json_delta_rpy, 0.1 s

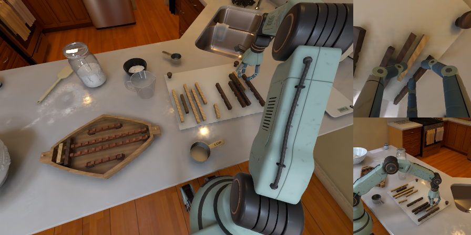R 495 -334 65, 0 -1 -100, -2 -100 1, 37, tips 0 -20 147, 26 15 147, -26 15 147. Base. Camera 37 190 596, 49 -15 -86, -30 -96 0

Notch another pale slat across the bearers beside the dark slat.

{"arm": {"position": {"x": 0.5, "y": 0.1, "z": -2.4}}}
